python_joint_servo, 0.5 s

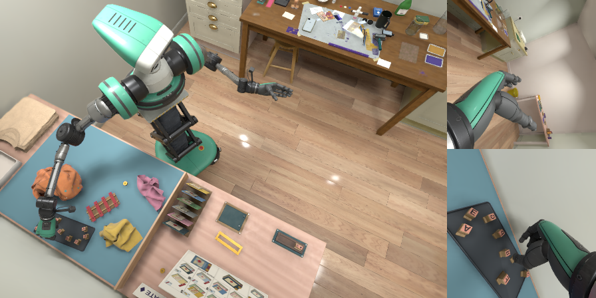R joints -38 56 52 68 48 -46 -3, 196 -838 86, -22 -25 -94, 75 -67 0, 16, tips 15 25 125, 16 69 126, 7 43 74, -10 40 66, -21 38 59. L joints -16 36 16 130 152 51 -11, 482 451 330, 98 -2 18, -7 -96 27, 96, tips 15 12 123, 21 -106 124, 4 -106 125, -13 -107 122, -28 -104 102. Torso joints 314. Base. Camera 860 -288 1390, -31 27 -91, 67 75 -1
right.servo_j([-0.671, 0.984, 0.900, 1.178, 0.844, -0.811, -0.060])
right.gripper.move(0.016)
right.move_thumb(0.015, 0.025, 0.125)
right.move_index(0.016, 0.069, 0.126)
right.move_middle(0.007, 0.043, 0.074)
right.move_ring(-0.010, 0.040, 0.066)
right.move_little(-0.021, 0.038, 0.059)
left.servo_j([-0.276, 0.621, 0.288, 2.271, 2.661, 0.892, -0.190])
left.gripper.move(0.096)
left.move_thumb(0.015, 0.012, 0.123)
left.move_index(0.021, -0.106, 0.124)
left.move_middle(0.004, -0.106, 0.125)
left.move_ring(-0.013, -0.107, 0.122)
left.move_little(-0.028, -0.104, 0.102)
torso.move(0.314)
base.move(0.000, 0.000, 0.000)

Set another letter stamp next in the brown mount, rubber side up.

right.servo_j([-0.532, 1.075, 0.793, 0.965, 0.683, -0.883, 0.264])
right.move_index(0.016, 0.069, 0.125)
right.move_little(-0.021, 0.039, 0.059)
